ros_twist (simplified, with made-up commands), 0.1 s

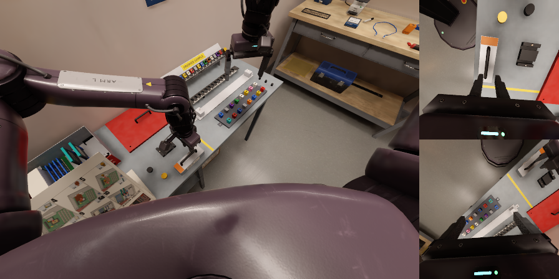R 536 -203 340, 0 0 -100, 0 100 0, 110. L 400 31 127, 0 1 -100, 77 64 0, 26. Base. Camera 122 -12 666, 48 -8 -87, -17 -99 0

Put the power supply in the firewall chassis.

right_twist: {linear: {x: 0.000, y: 0.000, z: 0.000}, angular: {x: 0.00, y: 0.00, z: 0.00}}
right_gripper: {position: 0.110}
left_twist: {linear: {x: -0.012, y: -0.034, z: -0.070}, angular: {x: 0.00, y: 0.00, z: -0.09}}
left_gripper: {position: 0.026}
cmd_vel: {linear: {x: 0.000, y: 0.000}, angular: {z: 0.00}}
